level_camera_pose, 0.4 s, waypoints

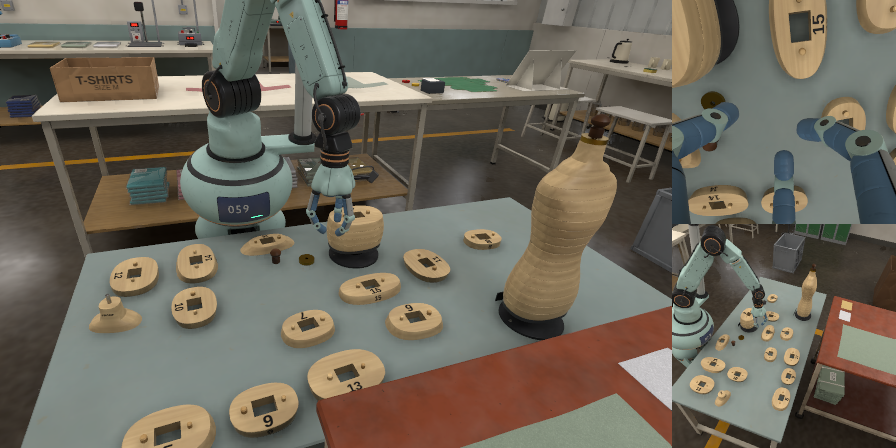R 6 458 797, 0 100 -4, -25 -4 -97, 45, tips 0 -51 147, 18 11 147, -18 10 146. Base. Camera 635, 2 49 87, 100 -3 0
R502614449500600496475496403045t500500500i500500500m500500500 B500500500

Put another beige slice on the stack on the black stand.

R487616430497600496428495431045t500499500i500499500
